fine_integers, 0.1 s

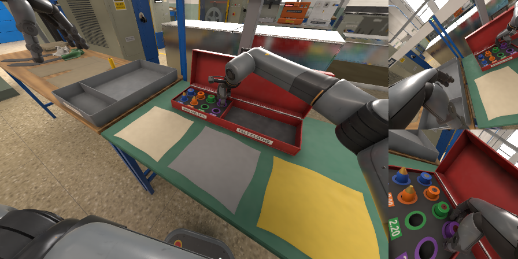R 695 26 55, 0 0 -100, 98 22 0, 46, tips 17 15 124, 26 78 125, 6 78 125, -13 41 64. L 413 445 323, 0 0 -100, -100 0 0, 96, tips 17 13 122, 29 -106 123, 6 -107 125, -18 -107 121. Base. Head 14 46. Camera 128 20 417, 68 17 -72, 25 -97 0
69542,2569,5532,-19652,-24462,47,4609,1700,1533,12369,2636,7785,12458,560,7799,12468,-1321,4079,6407,41264,44454,32261,22208,-22215,1,9600,1685,1268,12194,2906,-10600,12348,560,-10693,12458,-1799,-10701,12100,0,0,0,2490,7981

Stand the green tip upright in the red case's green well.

69539,2576,5518,-19649,-24463,50,4642,1718,1438,12369,2673,7818,12460,560,7807,12464,-1313,4036,6697,41270,44455,32265,22210,-22216,0,9600,1685,1268,12194,2906,-10600,12348,560,-10693,12459,-1799,-10701,12100,0,0,-1,2494,7978
